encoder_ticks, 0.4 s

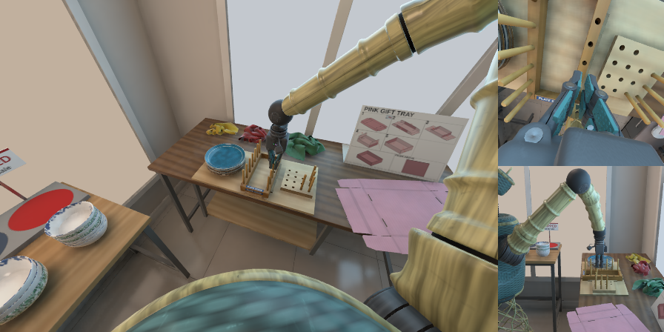R joints 146 28 21 119 -52 -47 75, 642 -228 124, 0 -1 -100, -52 -86 1, 9. Torso joints 556. Base. Head -11 43. Camera 131 -16 610, 72 -14 -68, -19 -98 0
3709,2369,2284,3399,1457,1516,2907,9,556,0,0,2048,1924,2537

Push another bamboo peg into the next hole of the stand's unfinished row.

3713,2370,2283,3400,1460,1513,2904,22,556,0,0,2048,1924,2537
